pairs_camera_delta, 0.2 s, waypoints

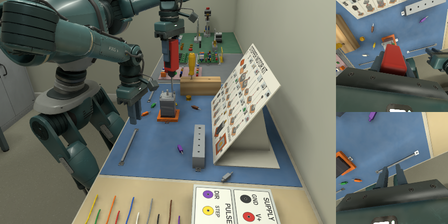R -105 20 812, 3 88 47, -39 45 -81, 22. L 10 -198 887, 4 88 47, -61 40 -69, 42. Base. Camera 516, -5 -87 -48

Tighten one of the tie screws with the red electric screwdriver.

R: position x=+1 y=+0 z=+0 rotation rx=-0.1 ry=-0.1 rz=-0.1 | L: position x=+1 y=+6 z=+4 rotation rx=+0.1 ry=+0.5 rz=-0.1 grip=-10
